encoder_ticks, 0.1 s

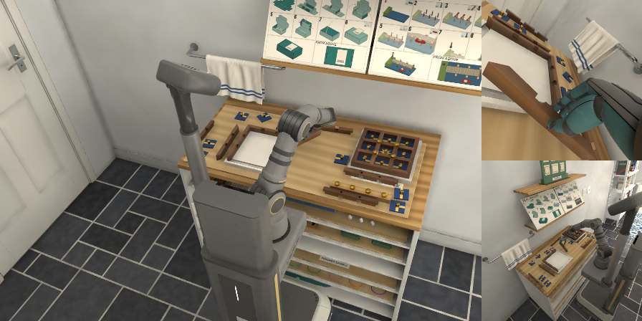R joints 24 27 16 102 49 50 -100, 511 44 102, 1 15 -99, 52 84 13, 13, tips 12 24 105, 18 49 106, 3 51 105. Torso joints 445. Base. Camera -837 -463 1341, 63 38 -68, 43 -90 -11
2325,2353,2228,3205,2610,2614,907,13,12,24,105,18,49,106,3,51,105,445,0,0,2048

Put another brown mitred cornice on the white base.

2336,2372,2253,3187,2586,2702,819,0,13,29,104,18,45,105,3,50,105,445,0,0,2048
